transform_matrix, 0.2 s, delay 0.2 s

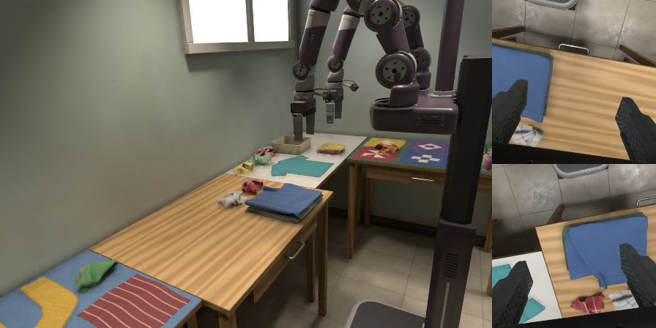R 337 -91 1196, 0 0 -100, 1 100 0, 93. L 345 210 1197, 0 0 -100, 1 100 0, 94. Base. Camera -107 1273 1485, 53 -79 -32, -84 -54 -7
right matrix: -1.000 0.006 0.000 0.337 0.006 1.000 -0.002 -0.091 0.000 -0.002 -1.000 1.196; gripper: 0.093
left matrix: -1.000 0.006 0.003 0.345 0.006 1.000 -0.003 0.210 -0.003 -0.003 -1.000 1.197; gripper: 0.094
base: 0.000 0.000 0.000

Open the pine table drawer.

right matrix: -1.000 0.006 0.000 0.336 0.006 1.000 -0.002 -0.089 0.000 -0.002 -1.000 1.196
left matrix: -1.000 0.007 0.003 0.344 0.007 1.000 -0.003 0.212 -0.003 -0.003 -1.000 1.196
base: 0.003 -0.016 0.000
